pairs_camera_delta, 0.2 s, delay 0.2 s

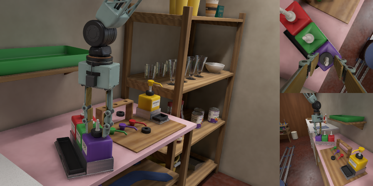R -153 126 990, -7 95 29, 93 17 -33, 55. Base. Camera 580, 7 -95 -29

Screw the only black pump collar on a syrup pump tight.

rotation rx=+0.0 ry=+0.2 rz=+0.1 grip=-40 | base forward=+0 left=+0 turn_left=+0.0
